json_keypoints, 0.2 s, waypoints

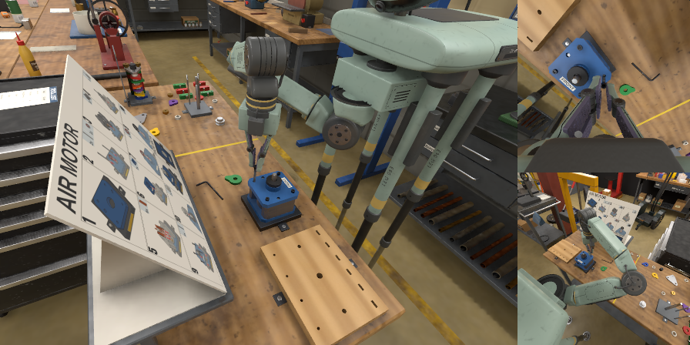R 554 48 127, 0 0 -100, 77 -64 0, 8. Base. Camera 812 504 524, -39 -66 -64, -89 46 7
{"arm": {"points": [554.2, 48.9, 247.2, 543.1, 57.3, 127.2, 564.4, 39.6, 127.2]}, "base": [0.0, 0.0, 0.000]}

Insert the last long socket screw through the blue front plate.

{"arm": {"points": [553.1, 47.5, 219.3, 543.7, 55.5, 99.2, 563.7, 38.7, 99.4]}, "base": [-0.1, -0.4, 0.000]}
